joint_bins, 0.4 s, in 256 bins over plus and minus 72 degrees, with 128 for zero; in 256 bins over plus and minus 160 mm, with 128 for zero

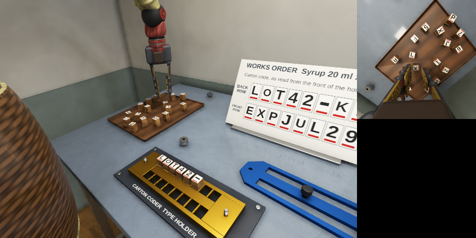R joints 11 39 34 73 0 34 146, 654 -125 85, -1 0 -100, -39 92 0, 30. Torso joints 413. Base. Camera -24 -451 370, 81 33 -49, 32 -94 -9

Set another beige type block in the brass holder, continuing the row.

128 130 128 127 128 127 129 58 128 128 128 128
